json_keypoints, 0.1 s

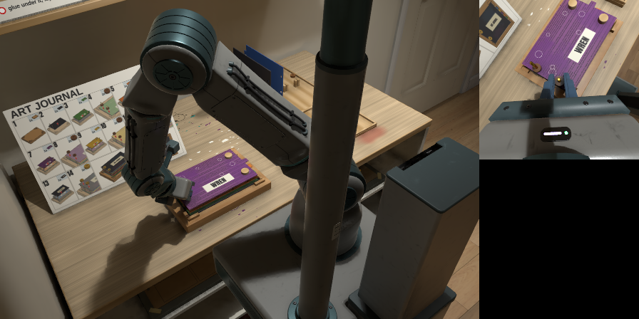R 389 173 84, 34 -49 -80, -81 -58 1, 18. Base. Camera -352 448 863, 64 -39 -66, -56 -83 -5
{"arm": {"points": [348.2, 231.5, 180.1, 404.7, 183.5, 83.9, 374.1, 161.6, 84.2]}, "base": [0.0, 0.0, 0.000]}

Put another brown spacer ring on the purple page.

{"arm": {"points": [348.2, 231.5, 171.1, 410.4, 187.7, 74.8, 368.4, 157.7, 75.1]}, "base": [0.2, 0.0, 0.000]}
